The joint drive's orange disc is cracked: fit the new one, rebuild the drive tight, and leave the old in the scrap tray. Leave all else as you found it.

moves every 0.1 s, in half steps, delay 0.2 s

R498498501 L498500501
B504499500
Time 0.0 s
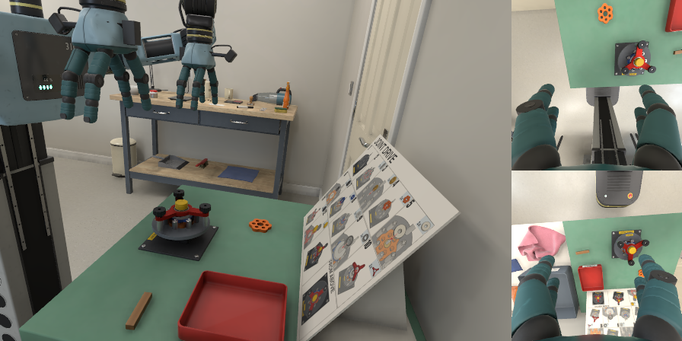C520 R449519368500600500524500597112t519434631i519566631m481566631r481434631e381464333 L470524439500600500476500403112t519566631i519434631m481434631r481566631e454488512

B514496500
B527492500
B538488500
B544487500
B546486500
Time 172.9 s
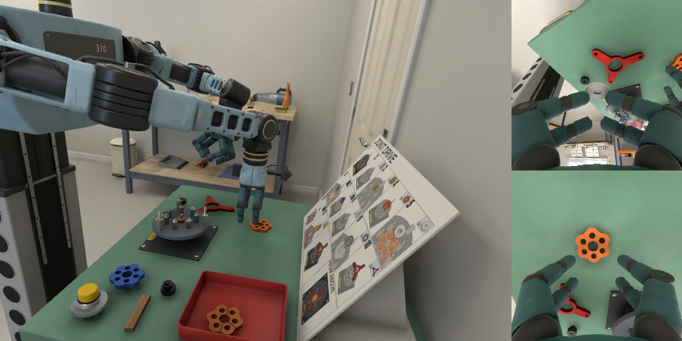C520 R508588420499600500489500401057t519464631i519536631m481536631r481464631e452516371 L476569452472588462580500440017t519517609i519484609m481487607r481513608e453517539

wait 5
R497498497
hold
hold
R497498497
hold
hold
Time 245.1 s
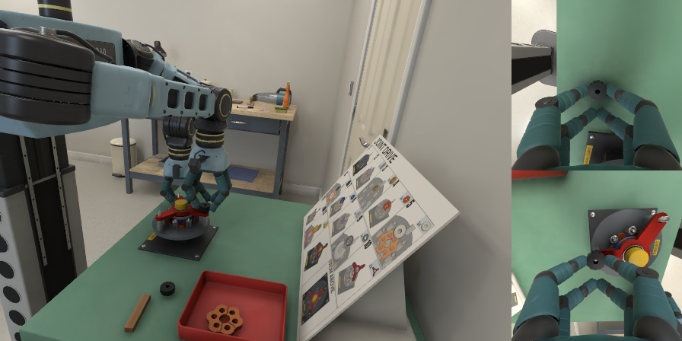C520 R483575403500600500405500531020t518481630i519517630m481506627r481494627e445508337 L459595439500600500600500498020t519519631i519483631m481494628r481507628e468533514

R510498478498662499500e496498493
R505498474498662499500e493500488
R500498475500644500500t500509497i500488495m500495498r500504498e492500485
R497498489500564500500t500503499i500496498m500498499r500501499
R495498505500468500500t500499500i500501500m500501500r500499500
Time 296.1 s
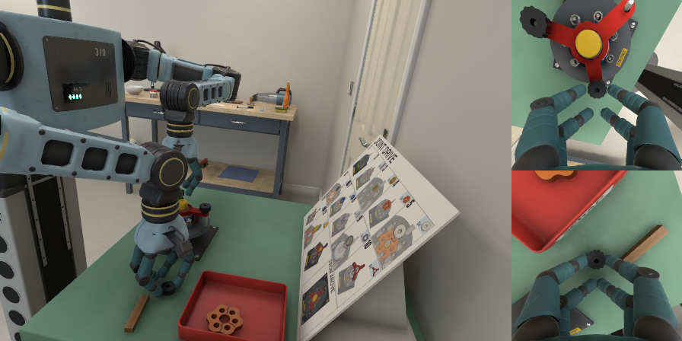C520 R469595361500600500425500433020t519482631i519518631m481507627r481493627e418511311 L463574419500600500403499475028t519522630i519478631m481486628r481515628e480516493

L485500479500336500500r500503501
L492500477500336500500m500498501
L496498476500336500500
L502498478500336500500t500494500i500504500m500504500r500495500
L506498477500338500500m500505500
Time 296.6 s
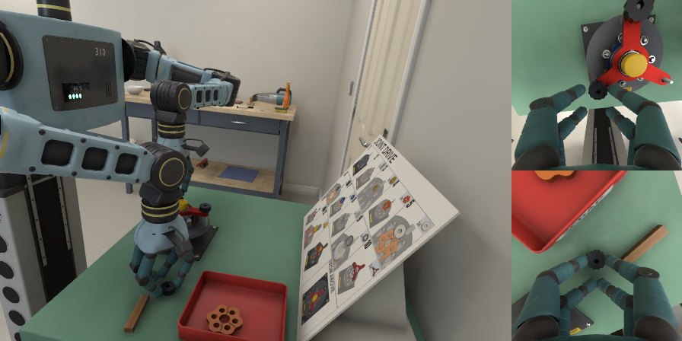C520 R469595360500600500425500433020t519482631i519518631m481507627r481493627e418511311 L459575415500600500480500402030t519523631i519477631m481478631r481522631e480520489

L506500487501390498500
L500500500501484498500t500498499i500501500m500501500r500499500
Rt500509497i500488496 L492500514499576498500t500495498i500505498m500505498r500494498
L489500524498632499500t500491496i500512496m500512495r500488495
L493498527500656500500t500488495i500517494m500516493r500484493
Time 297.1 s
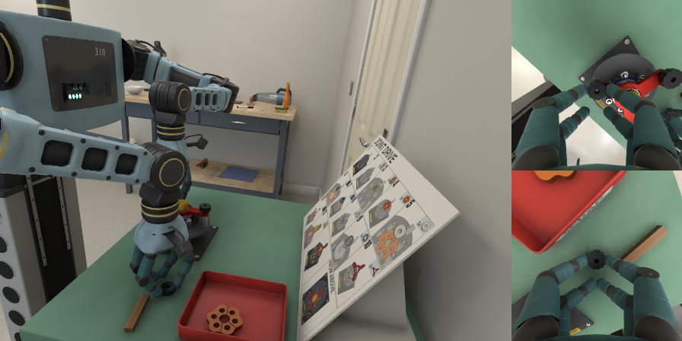C520 R469595360500600500425500433020t519482631i519518631m481507627r481493627e418511311 L460574411500600500562500422023t519519632i519480631m481482631r481518631e479524485

L497498528500662500500
L503498528500662500500t500487496m500508497r500492497
L507498527499662502500m500505499
L512498524500664500500
L517498521500664500500
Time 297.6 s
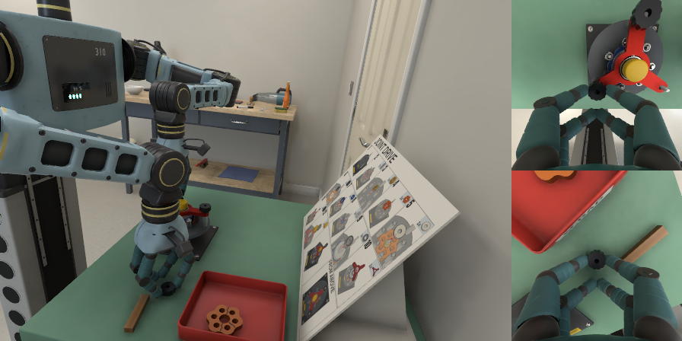C520 R470595360500600500425500433020t519482631i519518631m481507627r481493627e418511311 L460575416500600500460500408020t519518631i519482630m481494626r481506626e480518490

L520498518500664500500
L524498513500664500500t500490497i500513496m500502499r500498499
L525498507500664500500t500492497i500511496m500499500r500501500
L525500500500664500500t499493498i500508497m500497501r500502501
L522500496500662500500t499494499i500507498m500496502r500503502
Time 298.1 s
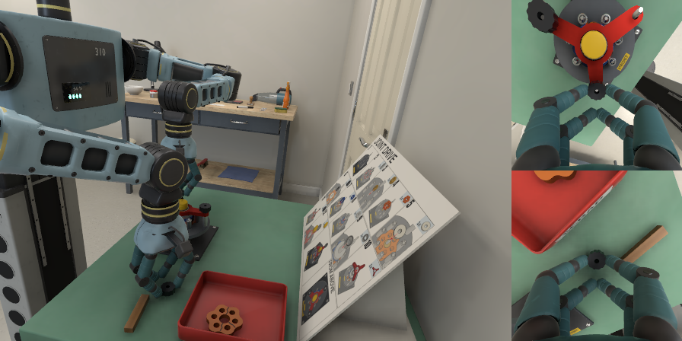C520 R469595360500600500425500433020t519482631i519518631m481507627r481493627e418511311 L463575418500600500401500485020t519518631i519482630m481494627r481506627e480515493

L522498489500662500500t499494498i500509497m500498501r500502501
L515498490500636500500i500510497m500500499r500500499
L510500492500590500500t500495498i500508497m500499500r500501500
Lt500497499i501506498m500497501r500503501
Lt500495499i501510497m500499501r500501501
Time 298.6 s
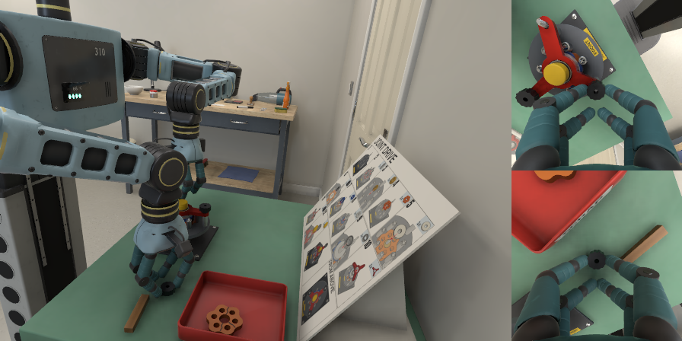C520 R469595360500600500425500433020t519482631i519518631m481507627r481493627e418511311 L467575417499600500441499580021t519517631i519480631m481491628r481509628e481512492

Lt500492498i501514496m500504499r500496499
Lt500491497i501516495m500507497r500493497
L501498504501492498500t500494498i500512496m500504498r500496498
L495498509501450498500t500498499i500504499m500499500r500501500
L491498516501402498500t500501500i500498500m500495502r500505502
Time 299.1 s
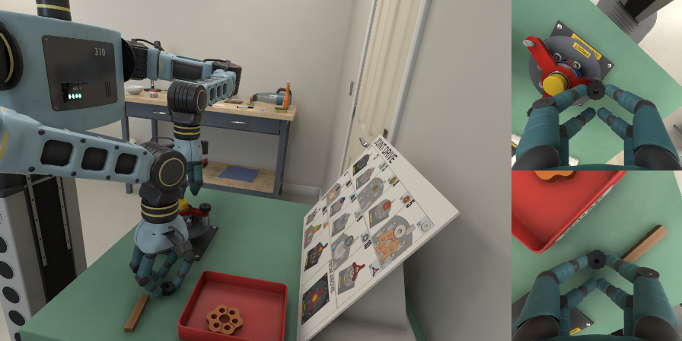C520 R469595360500600500425500433020t519482631i519518631m481507627r481493627e418511311 L468575416499600500458500591020t519517631i519480631m481492628r481507628e481511491

L485500519500362500500t500503500i500496500m500493502r500507502
L479500517500344500500t500505500i500495500m500492501r500508501
L474500512500338500500
L472498505500336500500i500499500m500494501r500506501
L473498499500336500500i500501500m500494501r500506501
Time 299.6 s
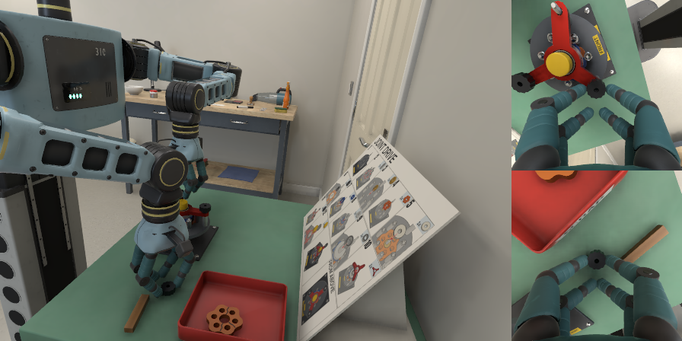C520 R470595361500600500425500433020t519482631i519518631m481507627r481493627e418511311 L466575419500600500413500550027t519520631i519477631m481487629r481512629e481513493

L472500495500336500500m500494502r500506502
L476500489500336500500r500505501
L479500486501336498500m500497501r500504501
L484500481501336498500e499520475
L487500478501336498500e499518473
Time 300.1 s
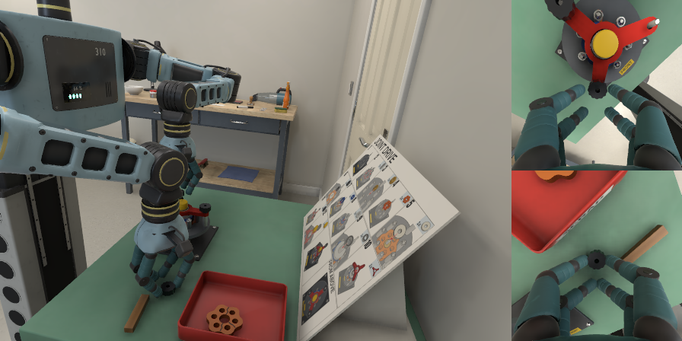C520 R469595361500600500425500433020t519482631i519518631m481507627r481493627e418511311 L461575418499600500417500444030t519523631i519477631m481479630r481520630e480517492

L494498476500336500500m500499500
L499498475500338500500t500495500i500504500m500504500r500496500
L506498477500338500500
L507500481501354498500t500495500i500504500
L503500495501434498500t500499500i500501500m500501500r500499500
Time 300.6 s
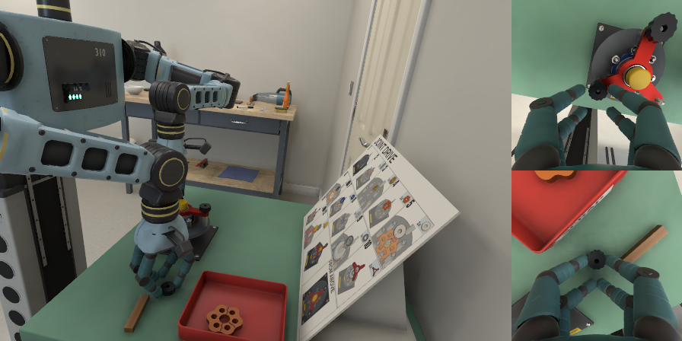C520 R469595360500600500425500433020t519482631i519518631m481507627r481493627e418511311 L460575414500600500513500401029t519522631i519477631m481478631r481522631e480521487

L494500507498530499500t500495498i500507498m500507498r500494498
L490500520498608499500t500491496i500513495m500513495r500487495
L491500527498646499500t500489496i500517494m500516494r500484494
L494498529500660500500i500515494m500511495r500488495
L499498529500664500500t499487496i500516494m500507497r500493497
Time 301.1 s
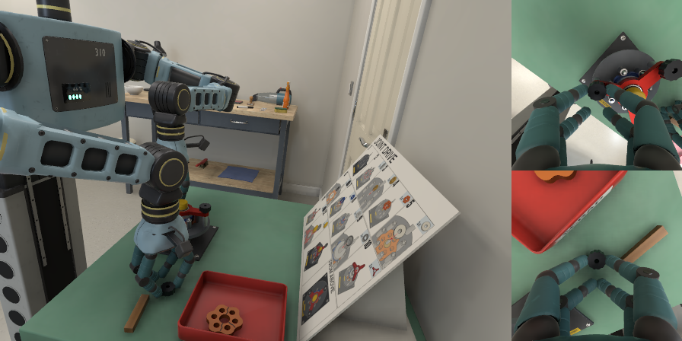C520 R469595360500600500425500433020t519482631i519518631m481507627r481493627e418511311 L460575412500600500544500410021t519519631i519482630m481486629r481515629e479523486

L505498528500664500500r500496499
L510498525500664500500
L515498523500664500500t500488496
L520498520500664500500
L521498514500664500500
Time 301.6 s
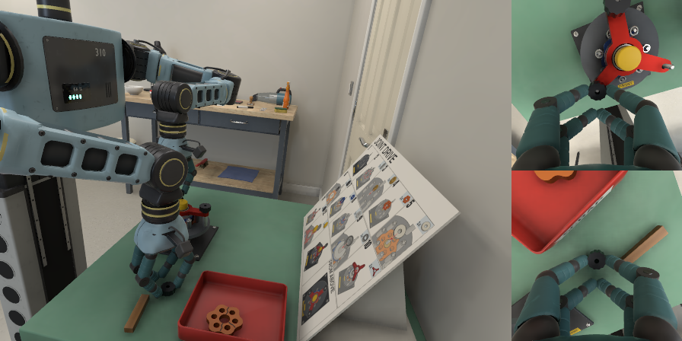C520 R470595360500600500425500433020t519482631i519518631m481507627r481493627e418511311 L460575417500600499440500420019t519518631i519483630m481494626r481507627e480518491

L525498509500664500500
L524498502500662500500
L523498498500662500500
L521498493500662500500
L517498490500648500500t500491497i500513496m500503499r500497499
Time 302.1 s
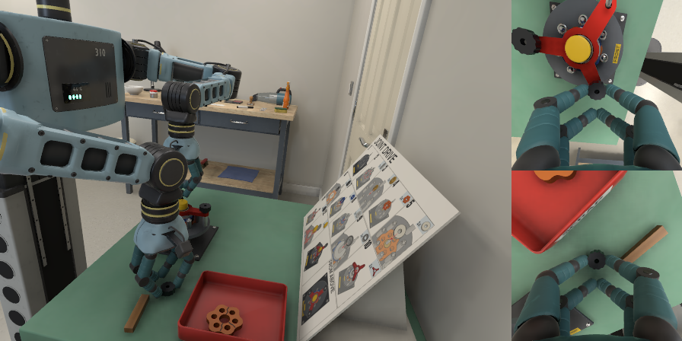C520 R469595360500600500425500433020t519482631i519518631m481507627r481493627e418511311 L465575418499600500402500518019t519518631i519482630m481494626r481506627e480514494

L509498498500570500500t500497500i500505499m500501500r500499500
L498498508501480498500t500502500i500499500m500499500r500501500
L490498516501406498500t500504500i500498499m500497500r500503500
L483500516501368498500t500505499i500497499m500496500r500504500
L478500513500356500500t500504500
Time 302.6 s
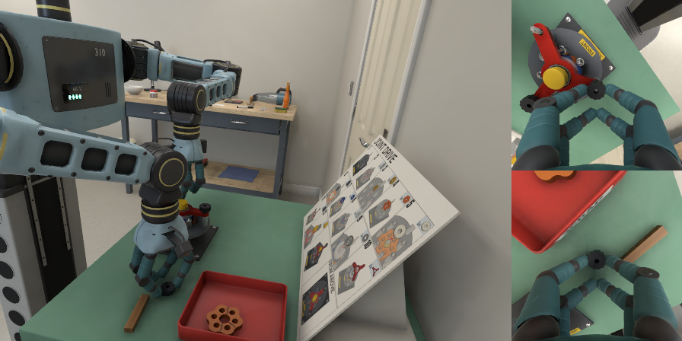C520 R469595360500600500425500433020t519482631i519518631m481507627r481493627e418511311 L467575417499600500439499579022t519518631i519480631m481493627r481507627e481512492

L475500508500354500500t500501500m500496501r500504501
L475500501500354500500m500492502r500508502
L476500498500352500500t499500500i500500501m500491503r500510503
L477500494500352500500i500500501m500491503r500509503
L478498490500352500500m500493502r500507502
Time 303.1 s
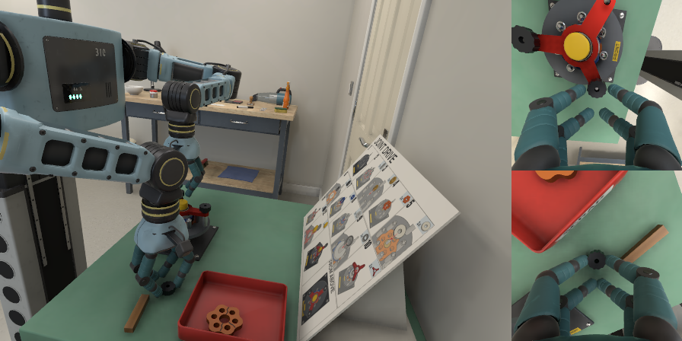C520 R469595361500600500425500433020t519482631i519518631m481507627r481493627e418511311 L464575419500600500400500499029t519522631i519477630m481488628r481512628e480515494

L481498487501354498500
L484500483501360498500m500497501
L489500487501398498500e500508484
L494500492498440499500
L496498499
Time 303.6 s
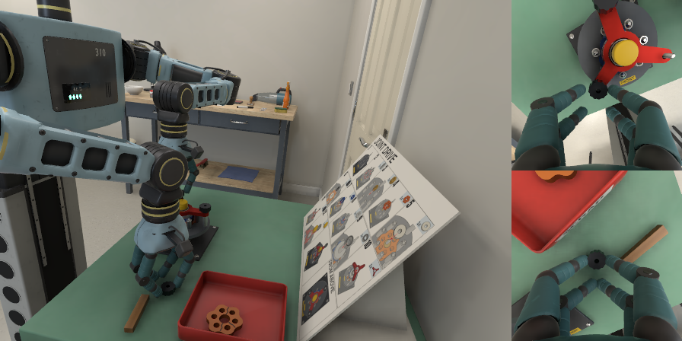C520 R469595361500600500425500433020t519482631i519518631m481507627r481493627e418511311 L460575417500600500447500415029t518523631i519477631m481478630r481522631e480519490

hold
hold
hold
Lt500496500i500505500m500505500r500496500
Ri500487495
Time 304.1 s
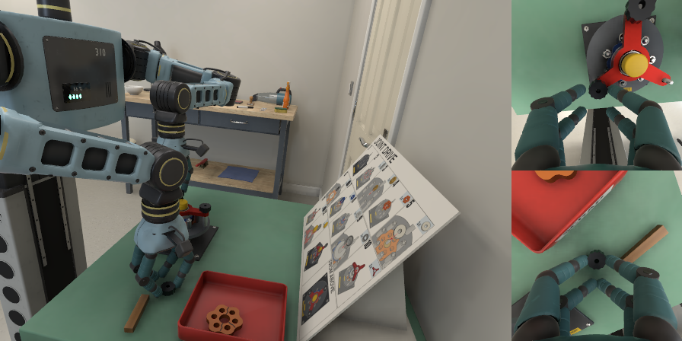C520 R469595361500600500425500433020t519482631i519518631m481507627r481493627e418511311 L459575416500600500471500404029t518523631i519477631m481477631r481522631e480519490

Li500505500m500505500
Lt500502500i500505500m500505500r500496500
Lt500502500i500501500m500504500r500496500
hold
Lt500495499i500508497m500506498r500495498
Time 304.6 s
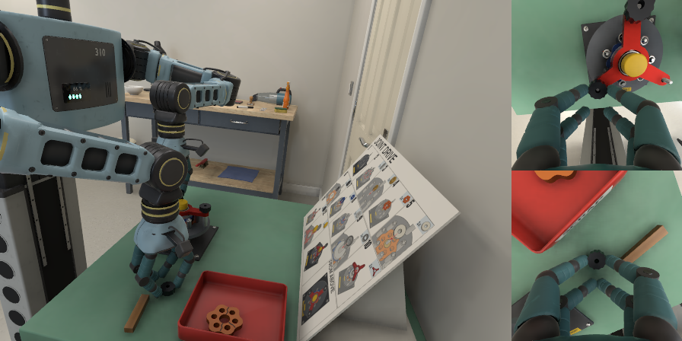C520 R469595360500600500425500433020t519482631i519518631m481507627r481493627e418511311 L459575416500600500471500404023t518521631i519482631m481483631r481518631e480519490

Lt500486496i500521492m500518492r500484493
Lt500478492i500531484m500528485r500474486
Lt500478491i500532482m500525485r500475486
L501500504500522500500t500478490i500533481
L503500511500562500500m500519488r500480488
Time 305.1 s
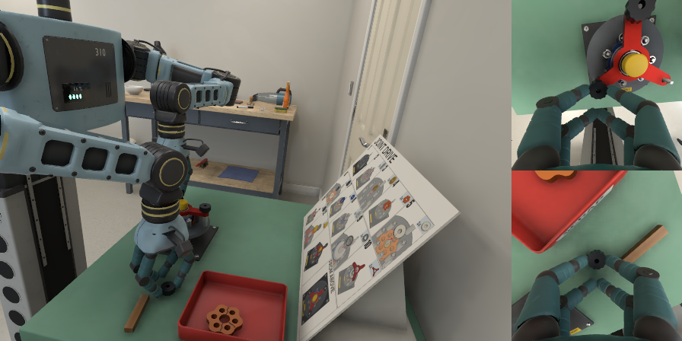C520 R469595360500600500425500433020t519482631i519518631m481507627r481493627e418511311 L459575416500600500471500404019t518519631i519484631m481496627r481506627e480519490

L506500516500598500500
L510500517500622500500
L514500516500632500500
L517498515500634500500
L518498511500636500500
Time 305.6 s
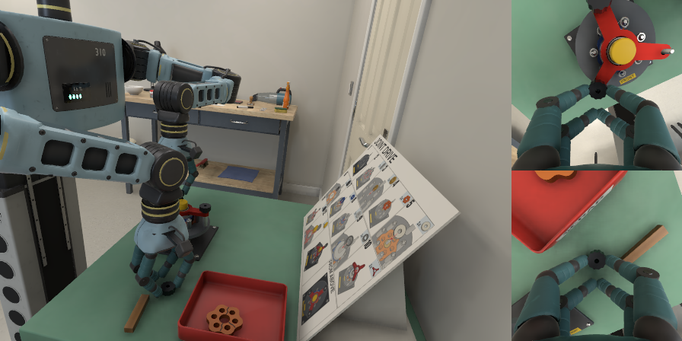C520 R470595360500600500425500433020t519482631i519518631m481507627r481493627e418511311 L461575418500600500428500431018t518519630i519484631m481496627r481506627e480517491

L519498507500636500500
L515500504500614500500
L510500503500574500500
L503498503500538500500
hold
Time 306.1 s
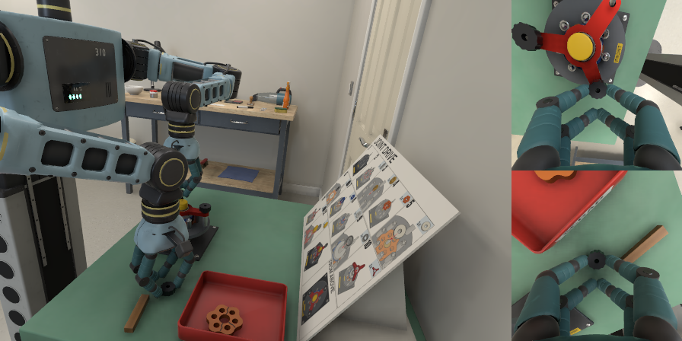C520 R470595360500600500425500433020t519482631i519518631m481507627r481493627e418511311 L465575419500600500400500510018t519519630i519484631m481496627r481506627e480514494

hold
hold
hold
R498496501 Lt500484494i500526487m500515491r500485492
R498494501 L496498499t501495499i500509497m500505498r500495498
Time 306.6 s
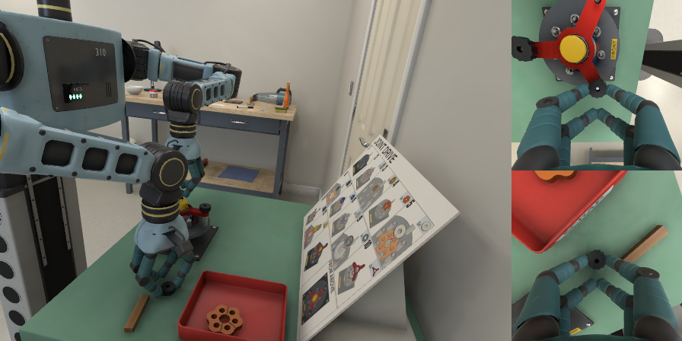C520 R470595361500600500425500433020t519482631i519518631m481507627r481493627e418511311 L465575419500600500402500520018t519518630i519484631m481496627r481506627e480513494

R498490499 Lt501502500i500499500m500499500r500501500
R498486501500496500500 L496496499t501504500i500497500m500497500r500503500
R496480501500484500500 L496494499t500506500i500496500m500495500r500505500
R491472502500466500500 L498492499t500507500i500493499m500487502r500511502
R486462507500430500500 L498484501t499503501m500486503r500513503
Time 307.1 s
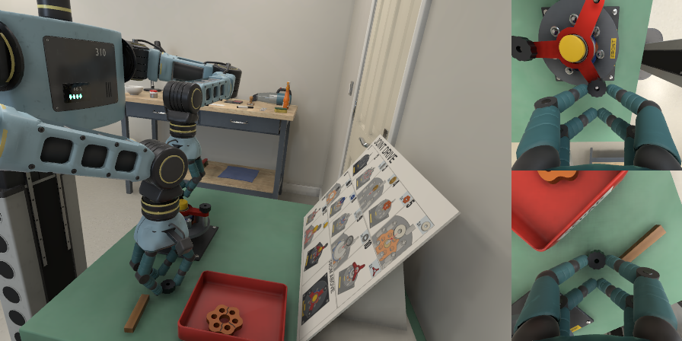C520 R469593361500600500426500433020t519482631i519518631m481507627r481493627e418511311 L465574419500600500402500520024t519521630i519481631m481493627r481509627e480513494

R480452511500396500500 L499474504t499500501i500496500m500487503r500511503
R476446520498368499500 L503464513i500499500m500491502r500508502
R475442524498352499500 L509458527t500505500i500494500m500488501r500511501
R475444531498346499500e504472501 L520448555t500513500i500487500m500483501r500516501
R480446534499344502500 L530442581
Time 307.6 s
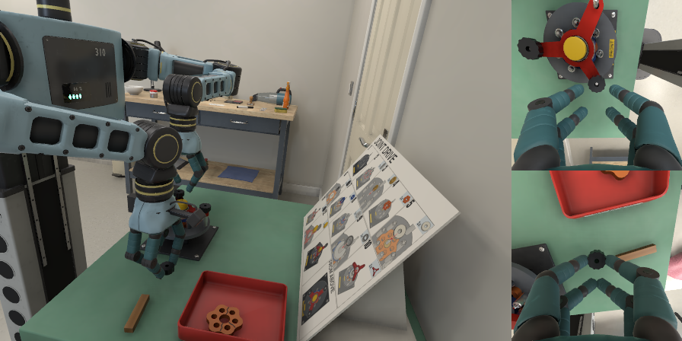C520 R466584363501600500485500401020t519482631i519518631m481507627r481493627e416507309 L465569420500600500402500520035t518525631i519474631m481476630r481523630e480511495

R483448539499344502500 L540438606r500510500
R488452544499344502500 L546438620
R491454549500344500500e528474518 L546444622
R492458554500344500500 L542456615t500501500r500501500
R494462561500344500500 L533474592
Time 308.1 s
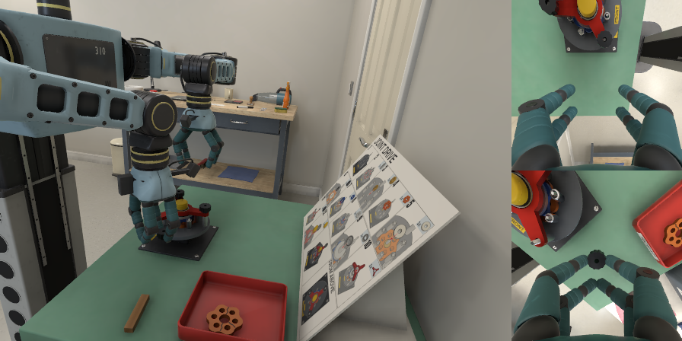C520 R463575369500600500572500431020t519482631i519518631m481507627r481493627e417503310 L472559437500600499402500520058t518537631i519462631m481462631r481537631e476506511

R495468565499344502500 L524490566
R496478567499348502500 L514500539
R497490564499354502500
R497504551502382501500
R499512535502414501500e527500524
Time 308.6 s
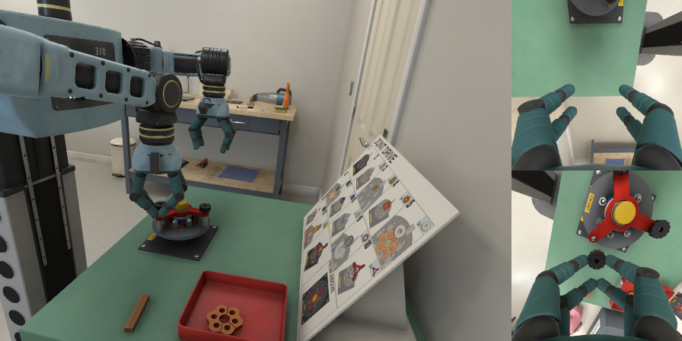C520 R463568381500600499596500529020t519482631i519518631m481507627r481493627e425499315 L478555452500600499402500520059t518538631i519462631m481462631r481538631e467504527

R497512518502450501500e513498512
R498508506e507500506
hold
hold
R498500499
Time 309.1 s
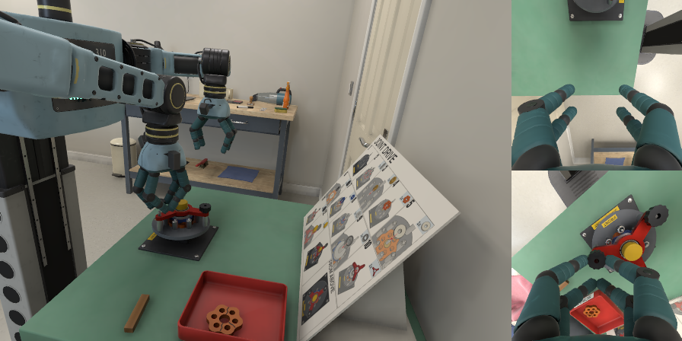C520 R463570387499600500571500570020t519482631i519518631m481507627r481493627e431499320 L478555452500600500402500520059t518538631i519462631m481462631r481538631e467505528

hold
hold
hold
hold
R496500499 L496498499
L497498497
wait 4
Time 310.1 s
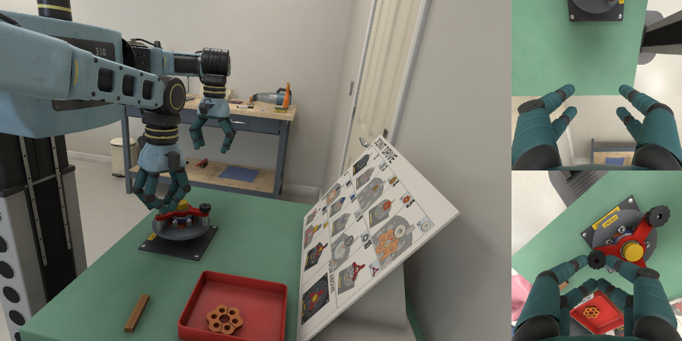C520 R462570387499600500571500571020t519482631i519518631m481507627r481493627e431500319 L478555452500600500402500520059t518538631i519462631m481462631r481538631e467505528

R499502498
R499506496
R499510496
R499510498
R498512499
R500512500
R498512499
